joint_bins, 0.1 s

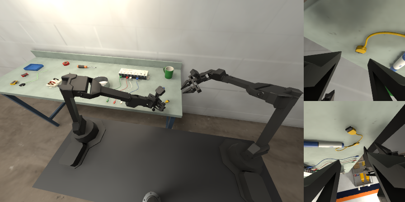R joints 24 23 89 55 71 -104, 422 -130 119, -23 75 -62, -95 -31 -1, 37. L joints 66 19 108 -72 17 88, 335 3 53, 55 -53 -64, 68 73 -2, 37. Camera -132 12 641, 62 10 -78, 16 -99 0

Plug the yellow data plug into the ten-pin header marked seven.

128 128 128 128 128 128 142 124 134 121 135 125 118 143
